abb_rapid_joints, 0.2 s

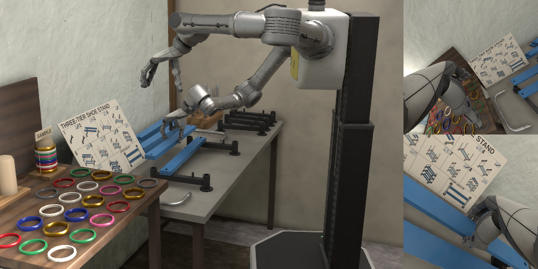R joints 30 18 -54 96 -2 -89 77, 617 -75 110, 2 0 -100, 96 -29 2, 39, tips 14 22 134, 26 77 135, 7 77 135, -11 47 60. L joints 72 90 -67 110 -97 50 -151, 595 322 434, 7 -2 -100, -97 25 -7, 104, tips 9 10 133, 25 -112 135, 6 -113 135, -11 -113 131. Torso joints 742. Base. Camera 356 2009 809, 6 -95 -31, -100 -7 0
T_ROB_R: MoveAbsJ [30.0,18.1,-53.5,96.4,-2.4,-89.0,77.1], vmax, fine, tool0;
T_ROB_R: g_MoveTo 39.3;
T_ROB_R: Set_thumb [13.8,21.6,133.9];
T_ROB_R: Set_index [26.0,77.0,135.2];
T_ROB_R: Set_middle [7.1,77.2,135.0];
T_ROB_R: Set_ring [-10.8,47.0,60.1];
T_ROB_L: MoveAbsJ [72.4,90.1,-66.7,109.6,-97.2,50.0,-151.2], vmax, fine, tool0;
T_ROB_L: g_MoveTo 103.7;
T_ROB_L: Set_thumb [8.8,9.9,133.1];
T_ROB_L: Set_index [24.9,-112.5,134.8];
T_ROB_L: Set_middle [6.5,-112.6,135.3];
T_ROB_L: Set_ring [-11.4,-113.2,131.3];
Set_torso [741.6];
Set_base [0.0,0.0,0.0];

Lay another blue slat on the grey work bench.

T_ROB_R: MoveAbsJ [26.4,17.5,-56.1,104.2,-5.3,-95.1,78.1], vmax, fine, tool0;
T_ROB_R: g_MoveTo 24.8;
T_ROB_R: Set_thumb [14.8,47.6,127.9];
T_ROB_R: Set_index [24.5,64.5,132.1];
T_ROB_R: Set_middle [6.1,65.0,131.1];
T_ROB_R: Set_ring [-10.7,46.3,60.2];
T_ROB_L: MoveAbsJ [72.4,90.1,-66.7,109.5,-97.2,50.1,-151.2], vmax, fine, tool0;
Set_base [0.1,0.0,0.0];
